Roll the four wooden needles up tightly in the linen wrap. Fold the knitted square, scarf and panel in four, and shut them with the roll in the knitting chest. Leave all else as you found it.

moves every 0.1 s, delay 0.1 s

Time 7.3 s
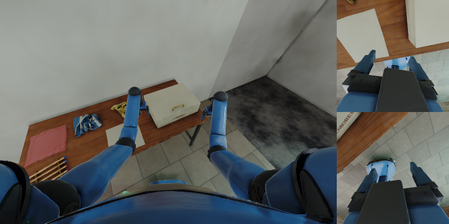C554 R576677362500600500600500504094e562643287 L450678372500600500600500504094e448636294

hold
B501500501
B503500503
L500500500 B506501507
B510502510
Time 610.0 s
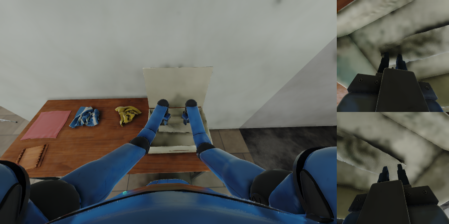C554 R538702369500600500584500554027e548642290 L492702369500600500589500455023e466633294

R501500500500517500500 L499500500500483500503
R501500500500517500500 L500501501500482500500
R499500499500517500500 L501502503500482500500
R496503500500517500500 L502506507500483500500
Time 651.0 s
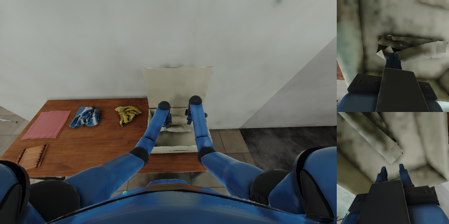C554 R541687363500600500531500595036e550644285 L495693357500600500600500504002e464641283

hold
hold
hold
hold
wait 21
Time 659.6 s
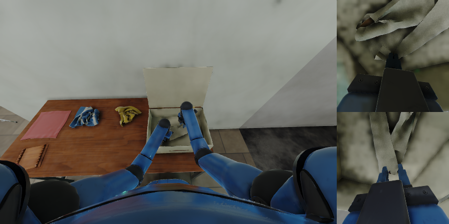C554 R529702362500600499438501579030e546645284 L494711337500600500589500454002e459650265

R498516500501494500500
R499513500
R500509500
R500504500500500501500
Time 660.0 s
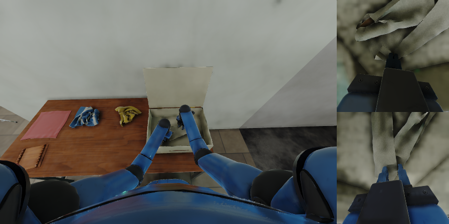C554 R528708362501600500432500573030e545645284 L494711337500600500589500454002e459650265

hold
R500499499500500500500
hold
R500500500
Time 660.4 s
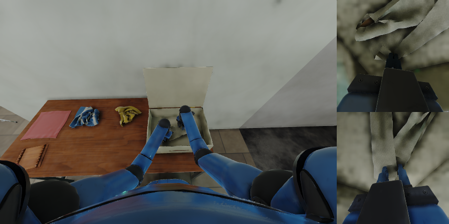C554 R528709362500600500432500573030e545645284 L494711337500600500589500454002e459650265

hold
R500500500500500500494
hold
R500501500500500500486
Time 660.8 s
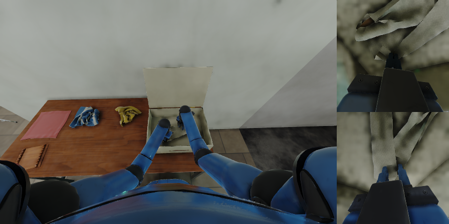C554 R528709362500600500432500573030e545645284 L494711337500600500589500454002e459650265

hold
hold
hold
R500500500500500500492
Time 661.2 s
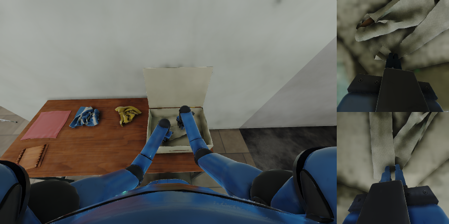C554 R528709362500600500432500573016e545645284 L494711337500600500589500454002e459650265

R500500499500500500492
R500500499500500500495
hold
hold
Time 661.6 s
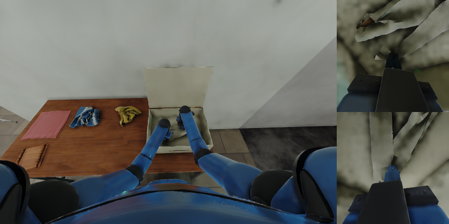C554 R528709362500600500432500573002e545645284 L494711337500600500589500454002e459650265

hold
hold
hold
hold
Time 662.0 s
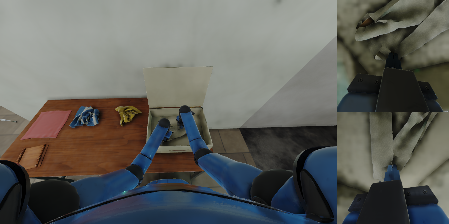C554 R528709362500600500432500573002e545645284 L494711337500600500589500454002e459650265

hold
hold
hold
hold
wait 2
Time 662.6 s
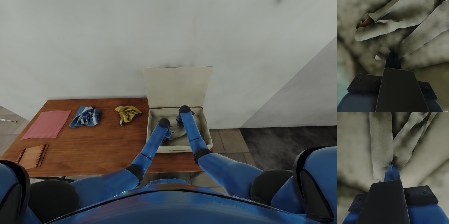C554 R528709362500600500432500573002e545645284 L494711337500600500589500454002e459650265

hold
hold
hold
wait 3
R501497499500501500500
